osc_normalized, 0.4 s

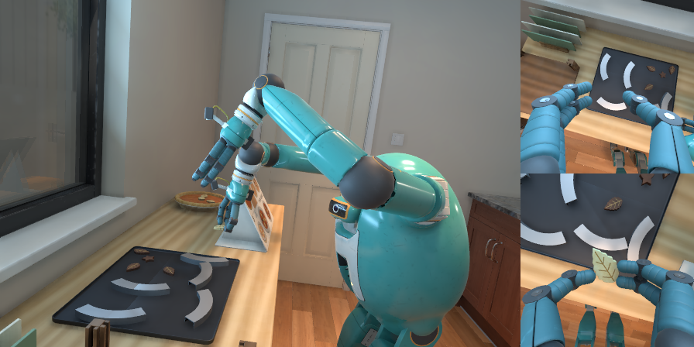R 510 22 151, 25 1 -97, 15 -99 3, 26, tips 0 -24 129, 12 21 131, -12 19 130. L 577 242 345, 54 2 -84, 1 -100 -1, 44, tips 0 31 146, 12 -30 146, -12 -30 146. Base. Camera 556 1039 496, -13 -98 -17, -99 11 10

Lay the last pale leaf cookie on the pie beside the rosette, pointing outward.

[0.059, -0.247, 0.540, 0.018, -0.138, -0.072, 0.82, 0.000, 0.000, 0.000, 0.000, 0.000, 0.000, 0.000, 0.000, 0.000, 0.000, 0.000, 0.000, 0.000, 0.000, 0.000, 0.30, 0.000, 0.000, 0.000, 0.000, 0.000, 0.000, 0.000, 0.000, 0.000, 0.000, 0.000, 0.000]
